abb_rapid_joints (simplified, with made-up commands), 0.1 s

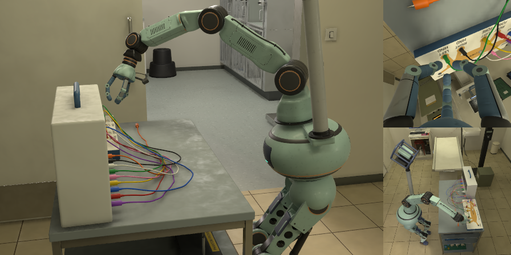R joints 18 42 64 37 58 -93, 674 -94 124, 35 39 -85, 44 74 51, 24, tips 0 -19 147, 18 10 147, -18 10 147. Torso joints 272. Base. Camera 329 1868 621, 2 -95 -30, -100 -1 -1
MoveAbsJ [17.9,41.8,64.1,37.1,57.8,-93.0], v10, fine, tool0;
g_MoveTo 24.4;
Set_thumb [0.0,-19.2,146.6];
Set_index [18.0,10.2,146.9];
Set_middle [-18.1,10.3,146.8];
Set_torso [272.3];
Set_base [0.0,0.0,0.0];

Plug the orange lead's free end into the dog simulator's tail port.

MoveAbsJ [16.0,37.0,68.2,27.3,57.4,-91.3], v400, fine, tool0;
g_MoveTo 23.1;
Set_thumb [0.0,-19.0,146.6];
Set_index [17.1,9.8,146.9];
Set_middle [-17.2,9.8,146.9];
Set_base [0.0,-0.1,0.0];
